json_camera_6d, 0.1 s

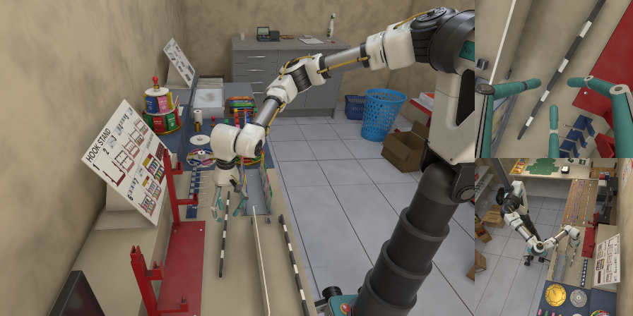R -40 189 941, -3 83 55, -100 -5 2, 50, tips 0 -30 200, 27 16 200, -27 16 200. Base. Camera 760, 0 -83 -55
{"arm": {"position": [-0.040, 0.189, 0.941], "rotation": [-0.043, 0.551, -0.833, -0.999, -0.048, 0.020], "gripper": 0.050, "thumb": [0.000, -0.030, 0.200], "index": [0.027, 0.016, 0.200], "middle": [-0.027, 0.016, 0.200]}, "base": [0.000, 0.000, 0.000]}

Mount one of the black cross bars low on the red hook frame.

{"arm": {"position": [-0.042, 0.213, 0.959], "rotation": [-0.043, 0.550, -0.834, -0.998, -0.052, 0.017], "gripper": 0.021, "thumb": [0.000, -0.022, 0.198], "index": [0.017, 0.010, 0.197], "middle": [-0.017, 0.010, 0.197]}, "base": [0.000, 0.000, 0.000]}
